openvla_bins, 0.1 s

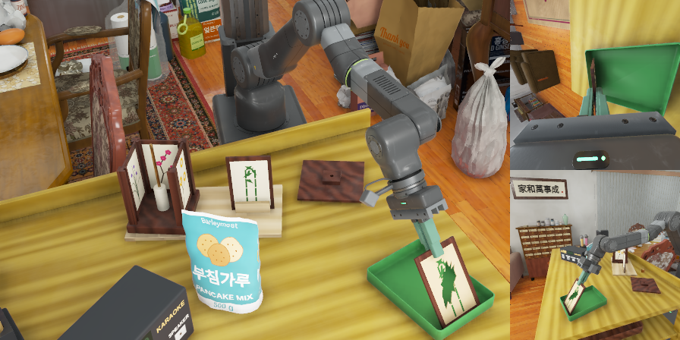R 335 150 1277, 38 92 8, -40 8 91, 4. Camera 1906, -8 -80 -60

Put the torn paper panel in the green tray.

128 131 131 129 127 129 93
